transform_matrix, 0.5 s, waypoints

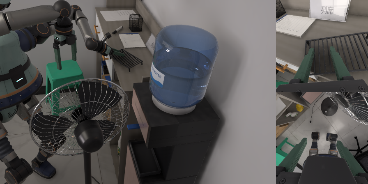R 405 58 1161, 0 0 -100, 0 -100 0, 80. L 347 570 958, 31 81 -49, 94 -35 1, 42. Camera 1104 -640 1768, -35 71 -61, 86 51 9
right matrix: 1.000 0.000 0.001 0.405 0.000 -1.000 0.001 0.058 0.001 -0.001 -1.000 1.161; gripper: 0.080
left matrix: 0.162 0.935 0.315 0.347 0.463 -0.354 0.813 0.570 0.871 0.014 -0.490 0.958; gripper: 0.042

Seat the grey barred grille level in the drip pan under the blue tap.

right matrix: 1.000 0.000 0.000 0.406 0.000 -1.000 0.000 0.059 0.000 0.000 -1.000 1.161
left matrix: 0.179 0.935 0.305 0.347 0.470 -0.354 0.809 0.571 0.864 -0.002 -0.503 0.953; gripper: 0.034
